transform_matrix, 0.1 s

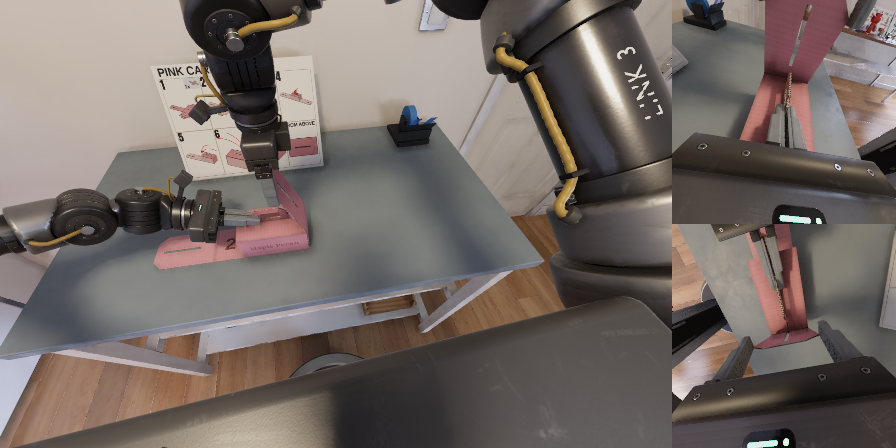R 477 34 191, -1 2 -100, 100 -5 -1, 91. L 480 98 87, -4 -94 -32, -100 5 0, 2. Camera 122 -15 508, 58 -13 -80, -21 -98 0
right matrix: 0.052 0.999 -0.006 0.477 0.998 -0.052 0.021 0.034 0.020 -0.007 -1.000 0.191; gripper: 0.091
left matrix: -0.015 -0.999 -0.044 0.480 -0.324 0.046 -0.945 0.098 0.946 0.000 -0.325 0.087; gripper: 0.002

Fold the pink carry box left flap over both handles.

right matrix: 0.052 0.999 0.003 0.479 0.995 -0.052 0.082 0.070 0.082 -0.002 -0.997 0.169; gripper: 0.078
left matrix: -0.015 -0.999 -0.048 0.479 -0.341 0.050 -0.939 0.098 0.940 0.002 -0.341 0.085; gripper: 0.001
